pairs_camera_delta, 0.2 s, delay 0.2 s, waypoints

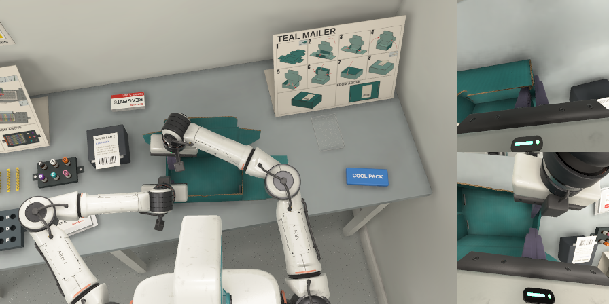R -172 38 1411, -16 39 91, -99 -3 -15, 0. L -190 105 1471, -4 -9 100, -100 2 -4, 10. Base. Camera 1427, 0 -38 -93

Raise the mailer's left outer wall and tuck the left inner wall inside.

R: position x=-16 y=+11 z=+39 rotation rx=+0.6 ry=-0.4 rz=+0.4 grip=+1 | L: position x=+0 y=+0 z=+1 rotation rx=-0.3 ry=-0.8 rz=+0.2 grip=-1 | base forward=+0 left=+0 turn_left=+0.0
